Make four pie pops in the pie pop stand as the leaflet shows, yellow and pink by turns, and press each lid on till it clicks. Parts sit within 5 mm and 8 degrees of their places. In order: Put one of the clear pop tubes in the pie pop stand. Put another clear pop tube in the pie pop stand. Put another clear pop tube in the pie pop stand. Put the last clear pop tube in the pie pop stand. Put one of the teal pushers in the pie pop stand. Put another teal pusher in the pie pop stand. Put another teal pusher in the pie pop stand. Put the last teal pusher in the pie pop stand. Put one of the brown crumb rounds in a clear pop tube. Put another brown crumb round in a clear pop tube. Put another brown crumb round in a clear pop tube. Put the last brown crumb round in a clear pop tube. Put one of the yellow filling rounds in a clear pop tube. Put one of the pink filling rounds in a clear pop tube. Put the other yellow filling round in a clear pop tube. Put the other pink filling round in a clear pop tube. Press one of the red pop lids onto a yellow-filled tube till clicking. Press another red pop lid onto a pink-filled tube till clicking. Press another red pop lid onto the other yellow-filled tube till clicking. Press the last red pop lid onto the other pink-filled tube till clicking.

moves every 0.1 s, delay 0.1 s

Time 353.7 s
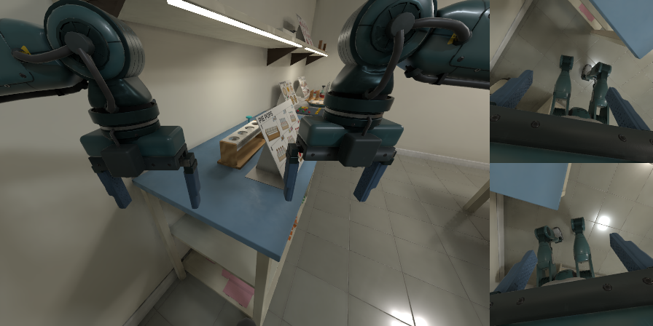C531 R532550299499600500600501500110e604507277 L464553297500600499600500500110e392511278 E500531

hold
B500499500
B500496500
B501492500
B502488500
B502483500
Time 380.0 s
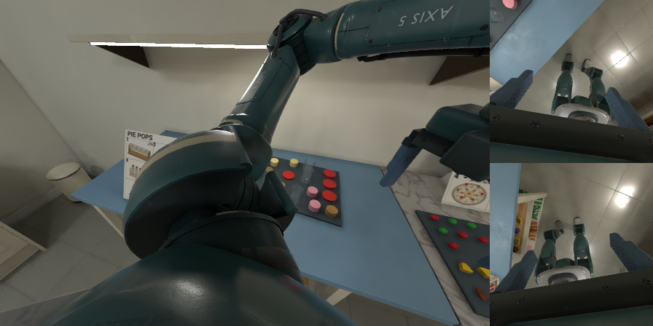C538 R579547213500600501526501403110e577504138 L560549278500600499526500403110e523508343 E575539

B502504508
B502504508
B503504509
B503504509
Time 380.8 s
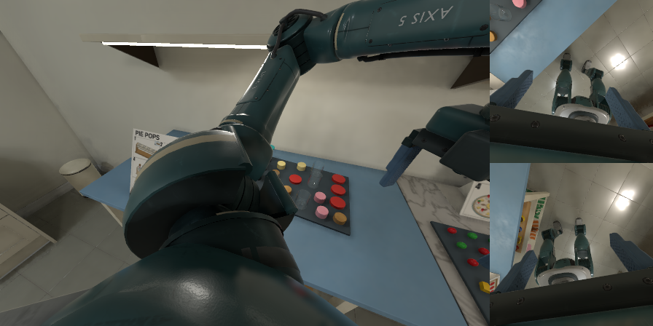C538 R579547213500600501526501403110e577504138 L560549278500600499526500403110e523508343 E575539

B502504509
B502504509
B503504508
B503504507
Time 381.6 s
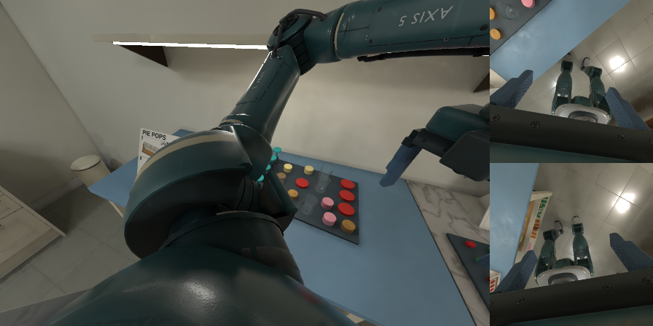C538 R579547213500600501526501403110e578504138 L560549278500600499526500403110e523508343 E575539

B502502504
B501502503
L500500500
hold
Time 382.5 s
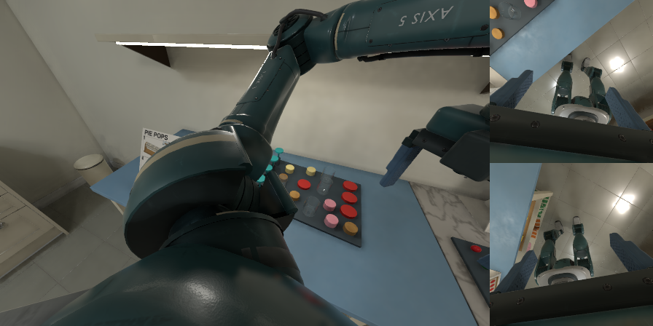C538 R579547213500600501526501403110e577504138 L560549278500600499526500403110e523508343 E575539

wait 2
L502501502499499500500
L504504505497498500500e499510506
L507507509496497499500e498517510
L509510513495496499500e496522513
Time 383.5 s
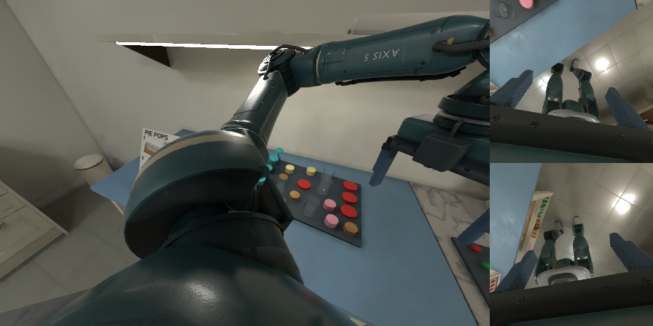C538 R579547213500600501526501403110e577504138 L567558289503599486539486409110e518524352 E575539

L508529541495485499500e473537516
L504531546497484499500e468535514
L498533551500482500500e463531512
L493534554502482501500e461523509
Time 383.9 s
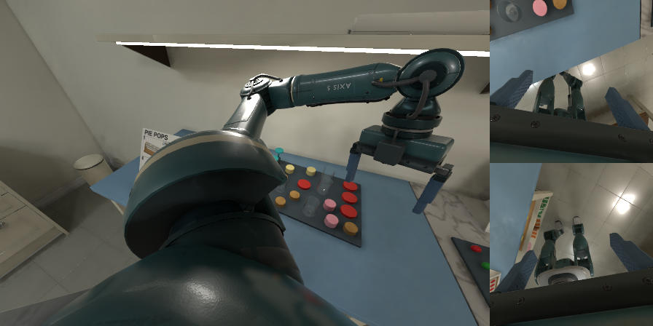C538 R579547213500600501526501403110e577504138 L569570308508598482558481421110e505539358 E575539

Re500499501 L487533555504482502500e460518506
L482530554506483503500e461511502
L478526551507484503500e464506500
Re500502500 L477521547508486503500e467503499
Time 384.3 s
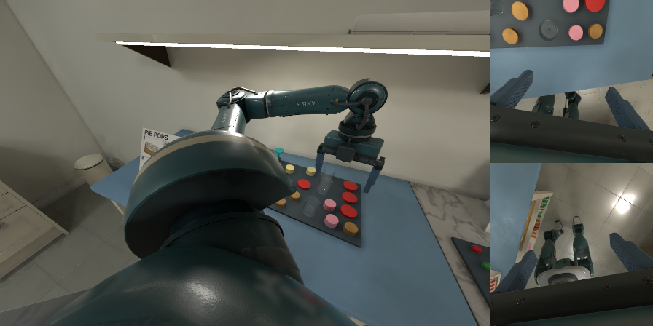C538 R579546213500600501526501403110e577504138 L562583330508599491577488437110e488544359 E575539

L476517541508489504500
L478513534508491504500
L482509527507493503500
L487505518505495502500
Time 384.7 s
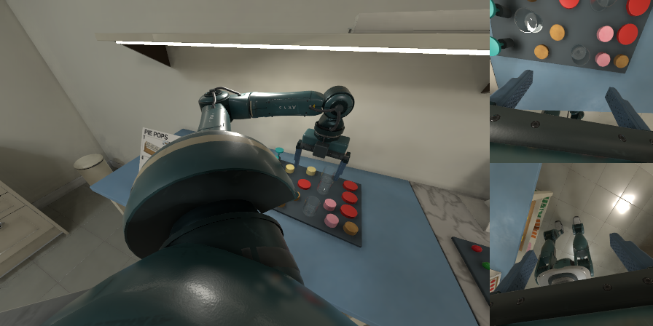C538 R579546213500600501526501403110e577504138 L554588345504600502585498448110e478543359 E575539

L493502510
L497501503501499501500
hold
hold
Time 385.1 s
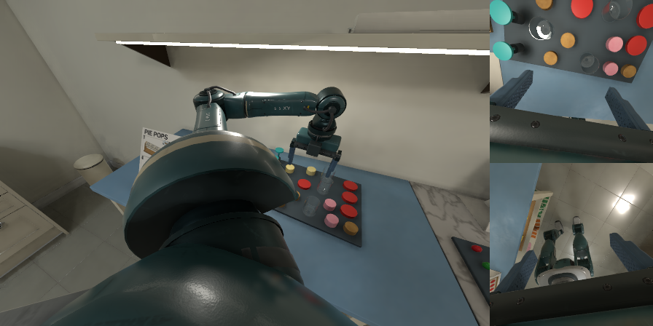C538 R579546213500600501526501403110e577504138 L552589347503600504587500450110e476543358 E575539

L506502504
L512506510
L523512519501501500500
L532516526503502499460
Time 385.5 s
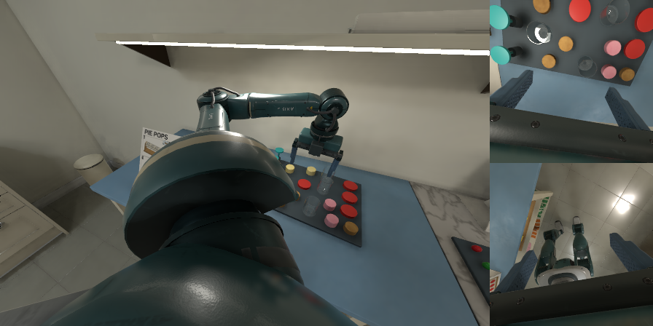C538 R579546213500600501526501403110e577504138 L557591351503600505586500449110e481544359 E575539

L539518531504502498460
L542520534505502497462
L542521535505503497500
L542520535505503496500
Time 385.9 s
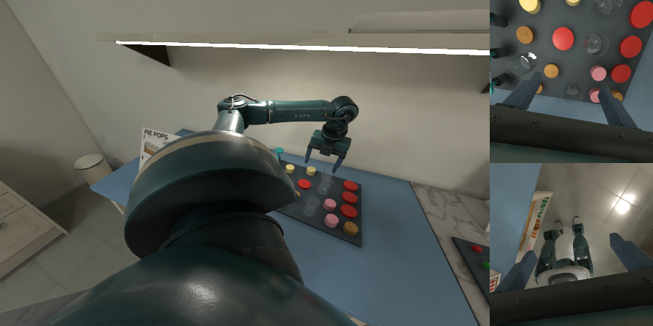C538 R579546213500600501526501403110e577504138 L573599365506599510585500447077e495549359 E575539

L543520535506503496500
L543520535506503497500
L541519533505503497500
L537517530505502497500
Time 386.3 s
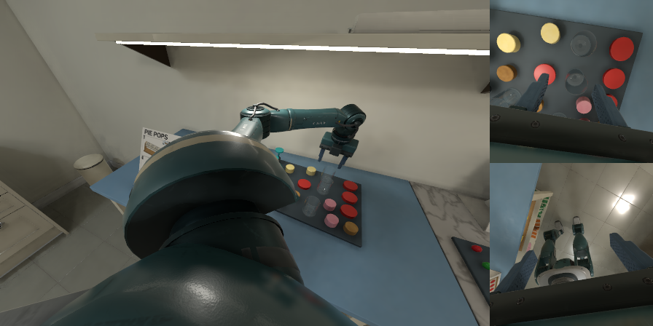C538 R579546213500600501526501403110e577504138 L591608379511598516583501444066e511554356 E575539

L528513523504502497500
L518508514
L508503508502501498500
L503501503
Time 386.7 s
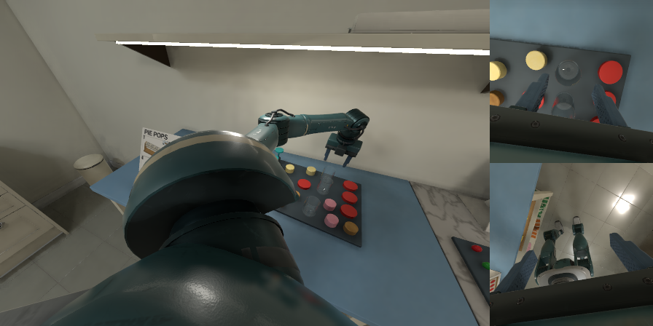C538 R579546213500600501526501403110e577504138 L599611386514597520581500442066e520556352 E575539

hold
hold
L500506502
L499514504
L499526504
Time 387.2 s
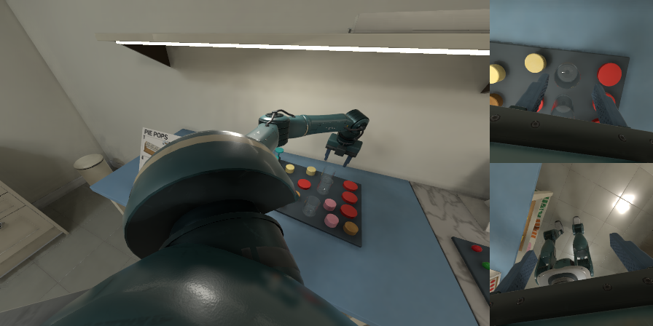C538 R579546213500600501526501403110e577504138 L599613387514597520581500442066e520557352 E575539

L499533503
L499532502
L500525501
L500515500500500500500
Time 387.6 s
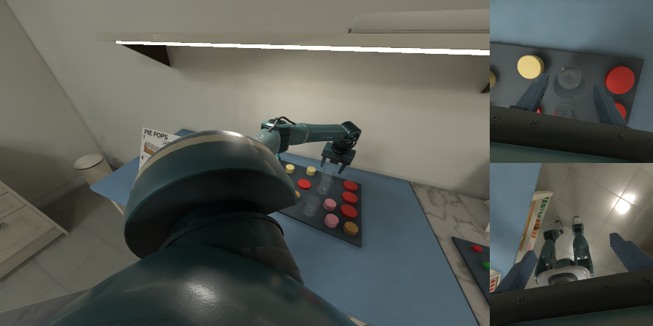C538 R579546213500600501526501403110e577504138 L599625388514597520582500442066e521562350 E575539

L500507499
hold
L500500500
L500500500500500500478
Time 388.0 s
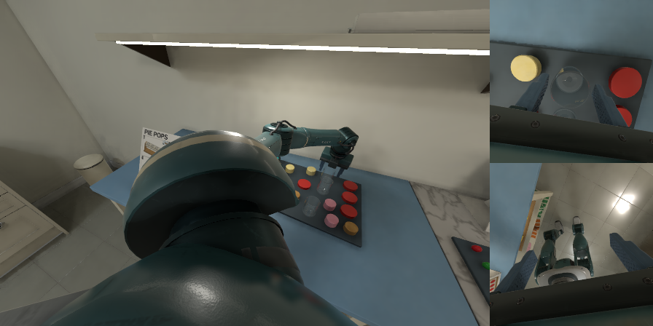C538 R579546213500600501526501403110e577504138 L599628388514597520582500442066e522562350 E575539

hold
hold
hold
hold
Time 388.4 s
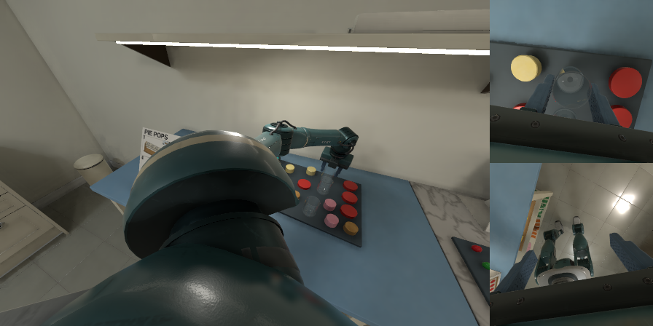C538 R579546213500600501526501403110e577504138 L599628388514597520582500442050e522562350 E575539

hold
L500500500500500500493
L500500500500500500504
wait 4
L500493501
L497484501
L486473503500499500500
L473467506500498500500
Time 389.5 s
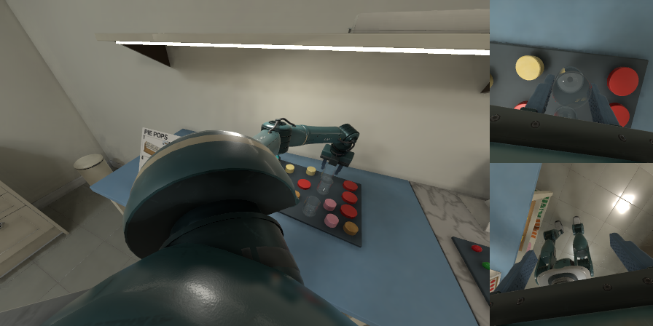C538 R579546213500600501526501403110e577504138 L597622388514597521582500442050e518560352 E575539

L461465509500495500500
L455467510500492500500
L451469511500491500500
L451470511499490500500
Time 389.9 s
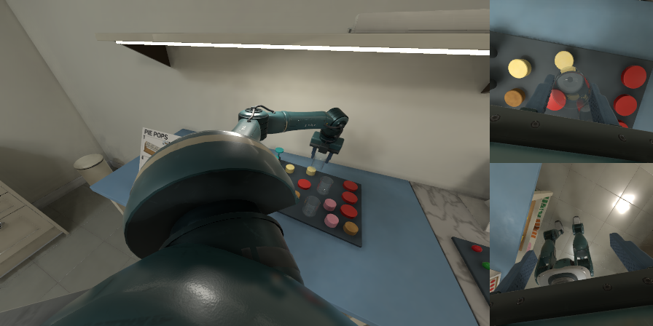C538 R579546213500600501526501403110e577504138 L579609392512597522587500450050e500553358 E575539

L450470511499489500500
L450470510500489500500
L449472511500490501500
L449474511500490501500
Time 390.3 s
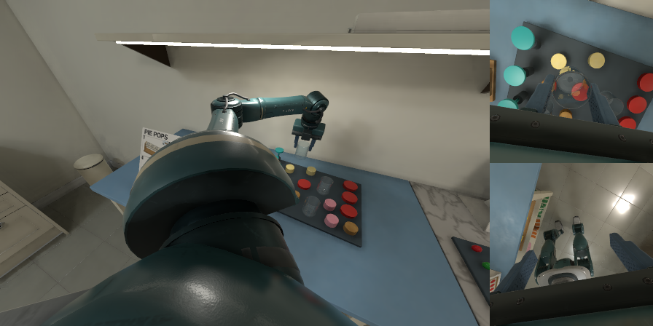C538 R579546213500600501526501403110e577504138 L559597397509597523593500464050e482546359 E575539

L448476511500489500500
L447478511500489500500
L445481512500489500500
L445485512500489500500e464490488
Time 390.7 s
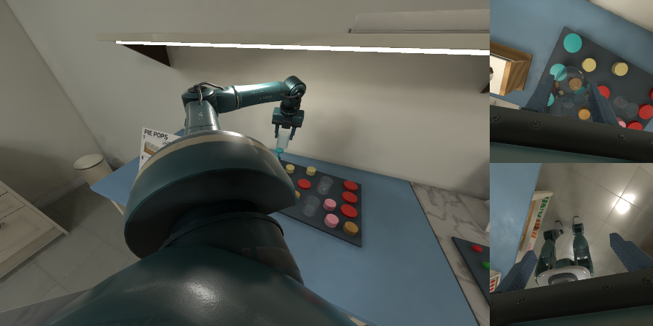C538 R579546213500600501526501403110e577504138 L536588401505597525598500479050e465538356 E575539

L444488512500488501500
L444491511500488501500
L443495512500488501500
L443499512500489500500
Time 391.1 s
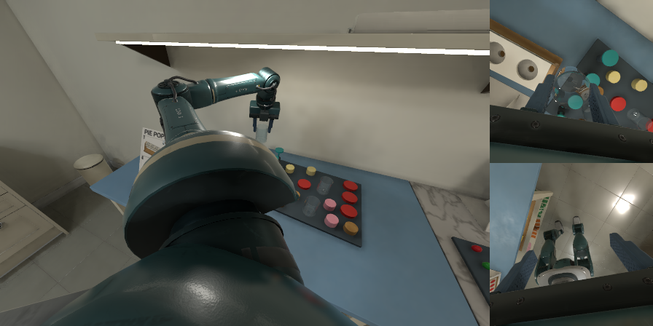C538 R579546213500600501526501403110e577504138 L513584406501597525600500496050e451535349 E575539

L443501512500489500500
L443502512500488500500e477494483
L443503512500488500500e479499484
L443505512500488500500
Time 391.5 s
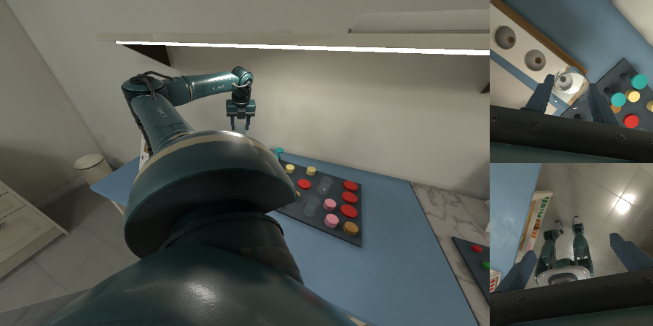C538 R579546213500600501526501403110e577504138 L490586412497597525599500513050e441532342 E575539

L443506512500489501500
L443507511500489501500
L443507511500488500500e489503490
L444508511500488500500
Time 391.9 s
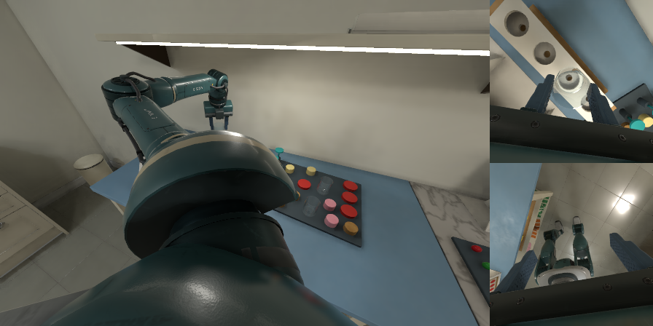C538 R579546213500600501526501403110e577504138 L466589417493597523596500529050e436532337 E575539

L444509512500488500500
L444509512500489501500
L447509511501489501500
L452508509501490501500e501509503
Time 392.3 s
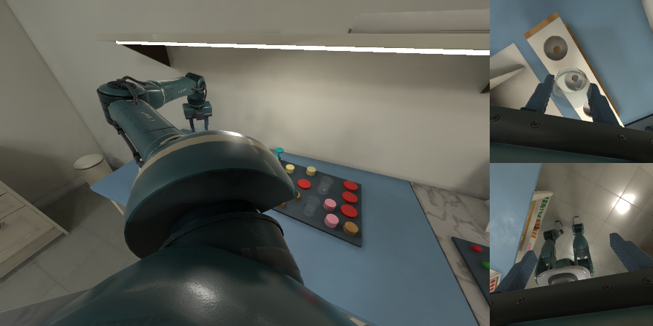C538 R579546213500600501526501403110e577504138 L443593422489597522590500544050e435533336 E575539

L464506507500493500500
L477504505500495500500
L490502502
hold
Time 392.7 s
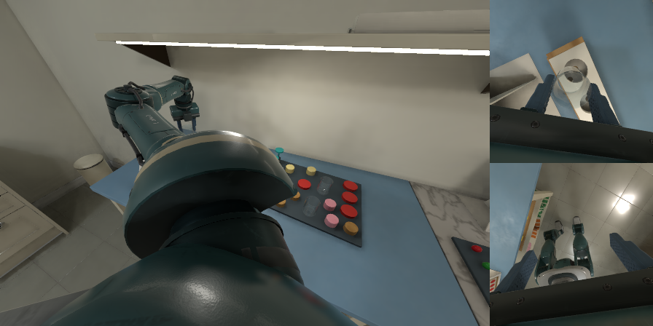C538 R579546213500600501526501403110e577504138 L432595424487597521586500551050e436536337 E575539

L500500500
hold
L500500501
L501503504
L502506507
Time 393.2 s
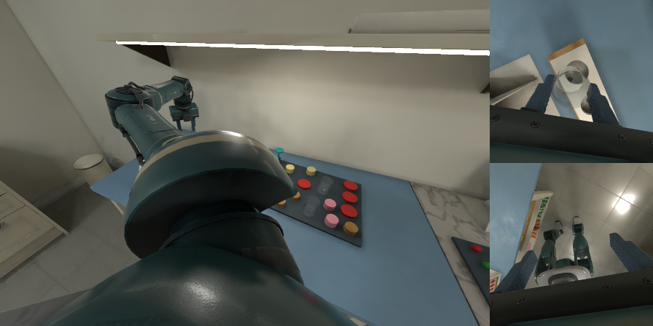C538 R579546213500600501526501403110e577504138 L432595424487597521586500551050e436536338 E575539

L503512510
L503516510
L502519507
L501520503
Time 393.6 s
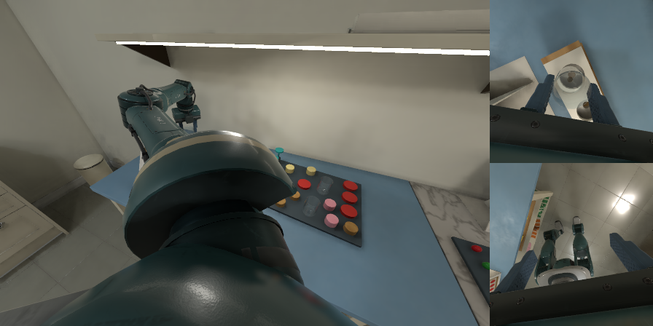C538 R579546213500600501526501403110e577504138 L433600428487597521586500551050e440539342 E575539

L500521501
L500519500
L500514500
L500508500
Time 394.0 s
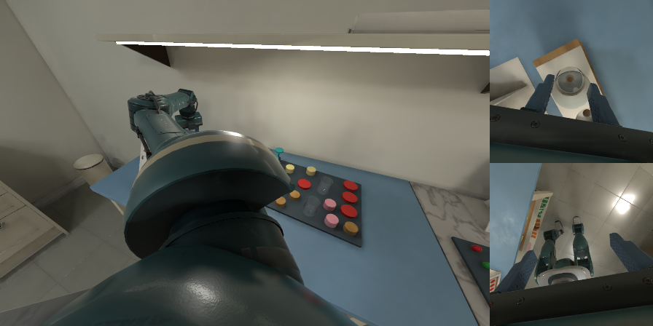C538 R579546213500600501526501403110e577504138 L433608429487597521586500551050e441542343 E575539

hold
hold
hold
L500501500499500500515
hold
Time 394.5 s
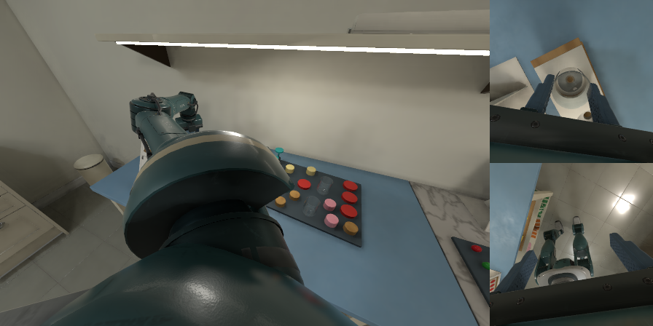C538 R579546213500600501526501403110e577504138 L433609429487597521586500551050e442543343 E575539

hold
hold
hold
hold
L500496500
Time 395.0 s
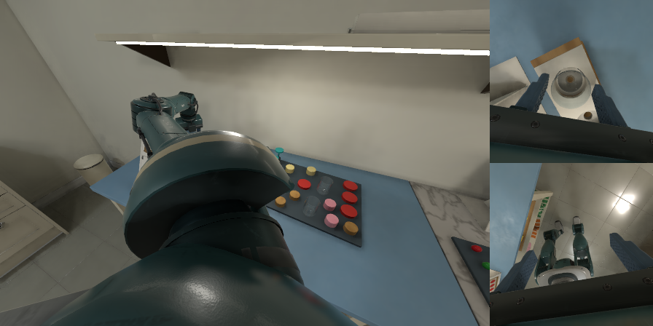C538 R579546213500600501526501403110e577504138 L433610429487597521586500551065e442543343 E575539

L500489500
L504479497
L511469493e490486491
L522469486500503500500e484485485
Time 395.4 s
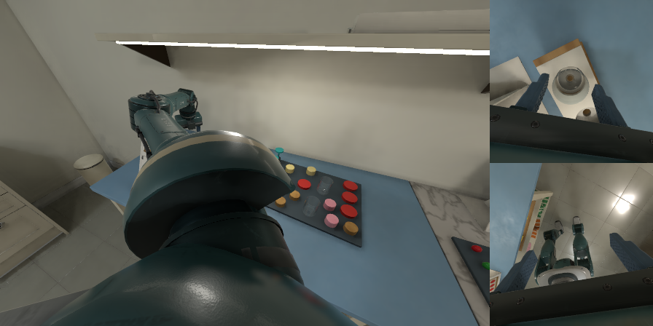C538 R579546213500600501526501403110e577504138 L434604428487597521586501551065e440539341 E575539

L535478478500507500500
L544488472499510499500
L548494470498512499500
L548497469498513499500
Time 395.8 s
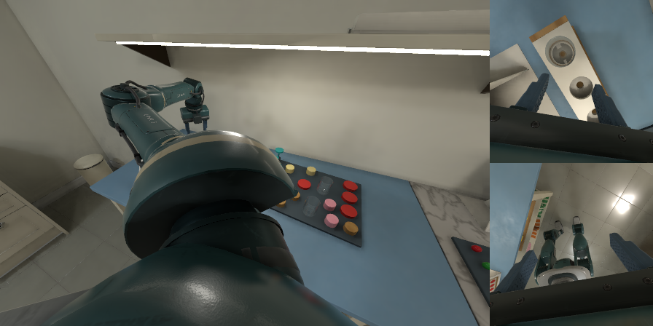C538 R579546213500600501526501403110e577504138 L449595418490597521591501542065e433533334 E575539

L549498469498513499500e492497490
L548499469498513499500e495500494
L548500469498513499500
L549502469498513499500
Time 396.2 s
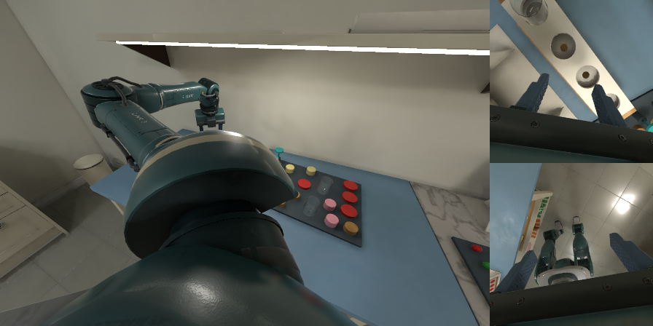C538 R579546213500600501526501403110e577504138 L468594405494598521597501524065e431531331 E575539

L549503469497513499500
L549504469497513499500e505503507
L548505469498513499500
L548506470498513499500
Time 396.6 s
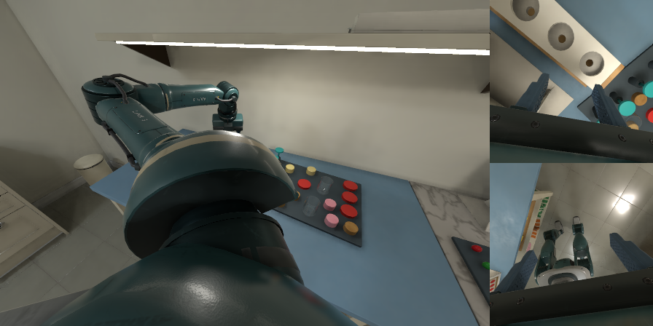C538 R579546213500600501526501403110e577504138 L488595392498598519600501506065e433532334 E575539

L548507470498513500500
L548508470498513500500
L547510470498513500500e519509519
L547511469497513500500
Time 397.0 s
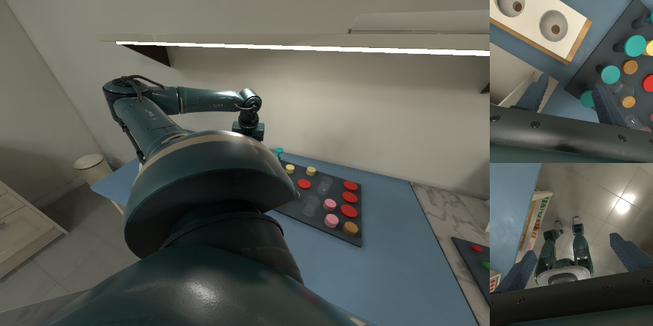C538 R579546213500600501526501403110e577504138 L508598379501599517599501487065e440533341 E575539

L547512470498513500500
L547513470498513500500
L547514470498513500500
L546514470498512500500
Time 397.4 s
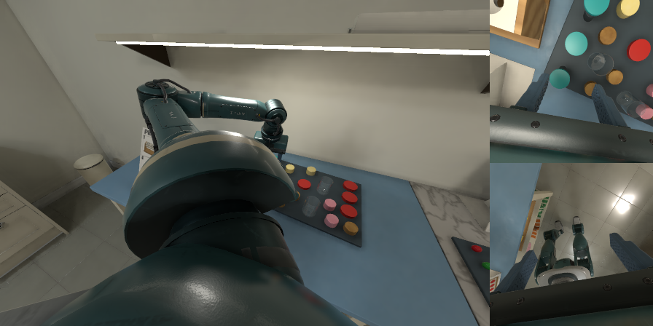C538 R579546213500600501526501403110e577504138 L527603367504599513595501469065e453537350 E575539

L546515470498512500500
L546516470498513500500
L546517470498513500500
L545517471498512500500
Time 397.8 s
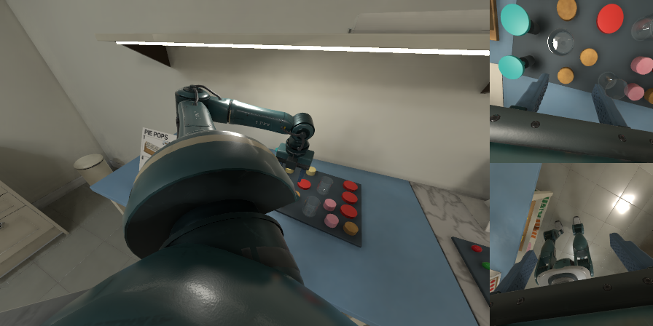C538 R579546213500600501526501403110e577504138 L546609354505599510588501452065e472543358 E575539

L542516473499511500500
L534513477499509500500
L523509484499506500500
L513505492500504500500
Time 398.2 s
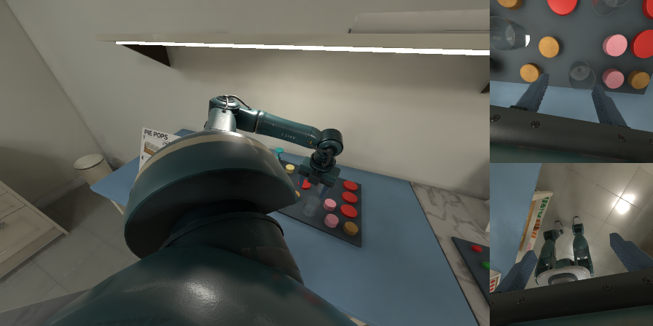C538 R579546213500600501526501403110e577504138 L562615343505600508580500440065e488549359 E575539

L505502497500502500500
hold
hold
hold
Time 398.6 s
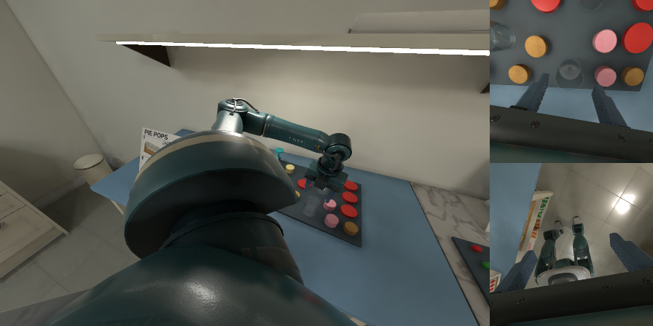C538 R579546213500600501526501403110e577504138 L564616342506600508578500438065e490549359 E575539

L499504500
L498510499
L498519499
L499525500
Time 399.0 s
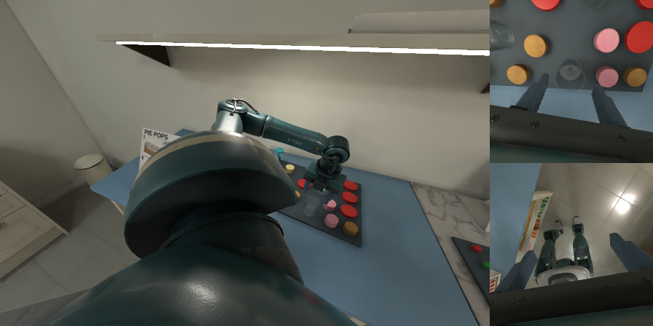C538 R579546213500600501526501403110e577504138 L564620342505600508578500438065e490550359 E575539

L499524500
L499520499
L500512500
L501505500
